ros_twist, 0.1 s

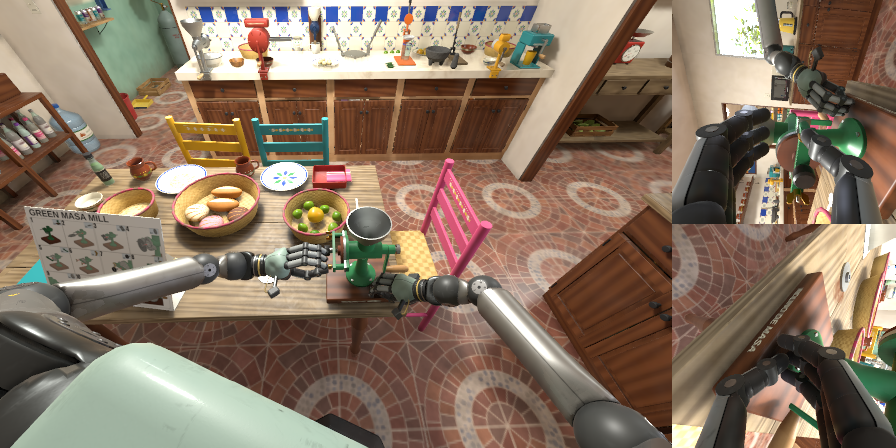R 545 55 46, 11 75 -66, 9 65 75, 0, tips 0 -3 141, 23 2 146, 0 9 148, -23 2 146. L 477 206 199, 38 -93 -1, -1 1 -100, 35, tips 0 29 146, 23 -24 146, 0 -24 146, -23 -24 146. Base. Camera 126 31 781, 63 24 -73, 36 -93 0

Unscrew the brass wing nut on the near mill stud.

right_twist: {linear: {x: 0.000, y: 0.000, z: 0.000}, angular: {x: 0.00, y: 0.00, z: 0.00}}
right_gripper: {position: 0.000}
right_thumb: {thumb_x: 0.000, thumb_y: 0.000, thumb_z: 0.000}
right_index: {index_x: 0.000, index_y: 0.000, index_z: 0.000}
right_middle: {middle_x: 0.000, middle_y: 0.000, middle_z: 0.000}
right_ring: {ring_x: 0.000, ring_y: 0.000, ring_z: 0.000}
left_twist: {linear: {x: 0.105, y: 0.041, z: -0.002}, angular: {x: 0.00, y: 0.00, z: 0.00}}
left_gripper: {position: 0.032}
left_thumb: {thumb_x: 0.000, thumb_y: 0.000, thumb_z: 0.000}
left_index: {index_x: 0.000, index_y: 0.000, index_z: 0.000}
left_middle: {middle_x: 0.000, middle_y: 0.000, middle_z: 0.000}
left_ring: {ring_x: 0.000, ring_y: 0.000, ring_z: 0.000}
cmd_vel: {linear: {x: 0.000, y: 0.000}, angular: {z: 0.00}}
